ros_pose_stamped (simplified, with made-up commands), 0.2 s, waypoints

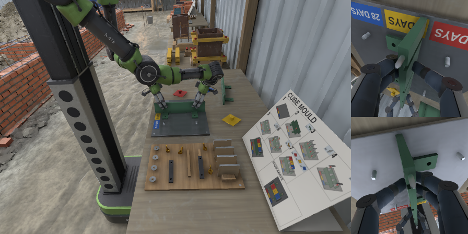R 497 28 910, -41 -16 -90, -1 -98 18, 3, tips 0 -11 144, 12 8 146, -12 10 147. L 320 30 910, 40 -30 -87, 0 95 -33, 4, tips 0 11 144, 12 -9 146, -12 -12 146. Base. Camera 431 -860 1500, -5 80 -60, 100 2 -6
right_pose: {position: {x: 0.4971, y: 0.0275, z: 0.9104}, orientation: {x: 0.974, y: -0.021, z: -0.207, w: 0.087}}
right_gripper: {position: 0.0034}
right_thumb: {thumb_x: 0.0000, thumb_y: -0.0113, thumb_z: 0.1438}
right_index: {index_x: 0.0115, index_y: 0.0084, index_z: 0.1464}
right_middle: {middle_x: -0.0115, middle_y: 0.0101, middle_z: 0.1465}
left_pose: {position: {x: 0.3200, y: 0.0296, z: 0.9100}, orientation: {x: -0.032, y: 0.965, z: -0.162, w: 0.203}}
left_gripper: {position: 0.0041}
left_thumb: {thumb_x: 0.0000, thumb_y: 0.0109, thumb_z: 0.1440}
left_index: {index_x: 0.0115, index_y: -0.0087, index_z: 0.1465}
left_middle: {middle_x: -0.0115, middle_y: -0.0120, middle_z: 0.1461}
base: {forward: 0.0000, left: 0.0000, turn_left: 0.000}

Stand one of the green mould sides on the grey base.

right_pose: {position: {x: 0.4974, y: 0.0280, z: 0.9215}, orientation: {x: 0.974, y: -0.022, z: -0.207, w: 0.086}}
right_gripper: {position: 0.0000}
right_thumb: {thumb_x: 0.0000, thumb_y: 0.0156, thumb_z: 0.1274}
right_index: {index_x: 0.0115, index_y: -0.0153, index_z: 0.1332}
right_middle: {middle_x: -0.0115, middle_y: -0.0144, middle_z: 0.1338}
left_pose: {position: {x: 0.3193, y: 0.0299, z: 0.9204}, orientation: {x: -0.033, y: 0.965, z: -0.163, w: 0.204}}
left_gripper: {position: 0.0000}
left_thumb: {thumb_x: 0.0000, thumb_y: -0.0165, thumb_z: 0.1276}
left_index: {index_x: 0.0115, index_y: 0.0155, index_z: 0.1330}
left_middle: {middle_x: -0.0115, middle_y: 0.0130, middle_z: 0.1341}
base: {forward: -0.0001, left: 0.0002, turn_left: 0.000}
